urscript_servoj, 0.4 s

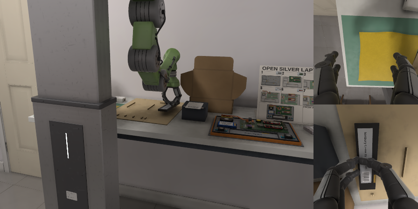R joints -3 -11 52 71 123 144 42, 483 -175 854, 0 0 -100, 11 99 0, 0, tips 19 -20 146, 18 -9 138, -18 30 148, -18 -23 146. L joints 30 -24 77 65 105 165 167, 406 386 935, 0 0 -100, 5 -100 0, 126, tips 18 74 147, 18 -74 147, -18 -74 147, -18 74 147. Torso joints 713. Base. Camera -845 -563 1220, 91 32 -26, 33 -94 1
servoj([-0.0521, -0.1940, 0.9010, 1.2312, 2.1454, 2.5193, 0.7386]) # right
rq_move(255) # right
set_thumb([0.019, -0.020, 0.146]) # right
set_index([0.018, -0.009, 0.138]) # right
set_middle([-0.018, 0.030, 0.148]) # right
set_ring([-0.018, -0.023, 0.146]) # right
servoj([0.5260, -0.4136, 1.3425, 1.1392, 1.8292, 2.8809, 2.9208]) # left
rq_move(0) # left
set_thumb([0.018, 0.074, 0.147]) # left
set_index([0.018, -0.074, 0.147]) # left
set_middle([-0.018, -0.074, 0.147]) # left
set_ring([-0.018, 0.074, 0.147]) # left
set_torso([0.713])
set_base([0.000, 0.000, 0.0000])

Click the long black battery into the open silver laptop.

servoj([-0.0529, -0.2058, 0.9597, 1.2098, 2.0985, 2.5780, 0.6934]) # right
set_thumb([0.019, -0.005, 0.140]) # right
set_index([0.018, -0.013, 0.135]) # right
set_middle([-0.018, -0.002, 0.136]) # right
set_ring([-0.018, 0.000, 0.137]) # right
servoj([0.5260, -0.4131, 1.3408, 1.1404, 1.8298, 2.8803, 2.9215]) # left
set_base([0.000, 0.000, -0.0001])
